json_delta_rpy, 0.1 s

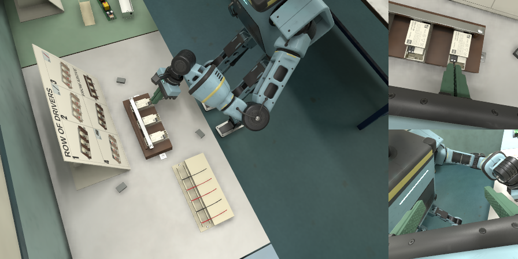R 367 -78 349, -44 82 -35, 89 44 -10, 110. L 569 166 53, 54 -2 -84, -5 -100 -1, 2. Base. Camera 772 707 1005, -27 -34 -90, -88 46 9

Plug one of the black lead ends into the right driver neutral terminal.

{"left": {"position": {"x": -0.4, "y": 0.0, "z": -0.2}, "rotation": {"roll": 0.1, "pitch": -0.1, "yaw": 0.1}, "grip": 0.12}}
